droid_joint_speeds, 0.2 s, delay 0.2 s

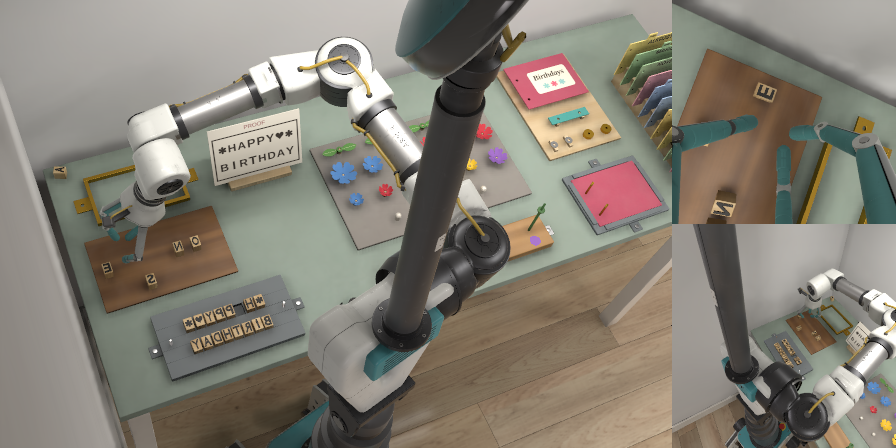R joints 105 8 -103 87 -91 63 -76, 540 188 61, 22 23 -95, 91 -40 12, 30, tips 0 -38 199, 11 7 199, -11 6 199. Torso joints 288. Base. Camera -262 499 1572, 34 -39 -86, -61 -79 11

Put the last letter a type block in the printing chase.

[-0.16, 0.00, 0.06, -0.47, -0.12, -0.30, -0.15, 0.83, 0.000, 0.000, 0.000, 0.000, 0.000, 0.000, 0.000, 0.000, 0.000, 0.000, 0.000, 0.000, 0.00]
